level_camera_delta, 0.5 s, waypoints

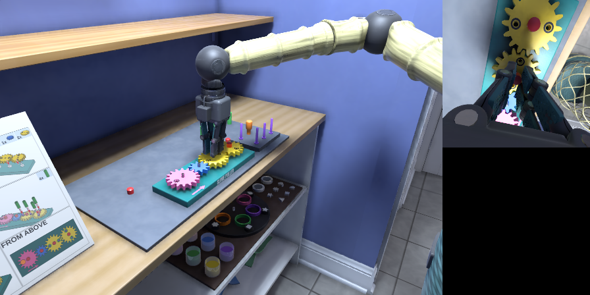R -20 408 809, 0 100 0, 82 0 -58, 12. Base. Camera 491, 0 45 89, 100 0 0

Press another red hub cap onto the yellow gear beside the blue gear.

R500513500500500500488 B500500500
